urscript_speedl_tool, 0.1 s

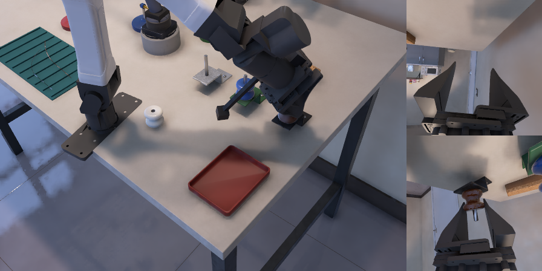R 147 575 600, 67 71 24, -32 -2 95, 38. L 261 524 1028, 66 58 -48, 64 -10 76, 75. Camera 636, -4 73 68, 100 5 0

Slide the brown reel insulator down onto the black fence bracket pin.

speedl(in_tool([0.000, 0.000, 0.000, 0.00, 0.00, 0.00]), a=5) # right
rq_move(159) # right
speedl(in_tool([0.000, 0.000, 0.000, 0.00, 0.00, 0.00]), a=5) # left
rq_move(0) # left
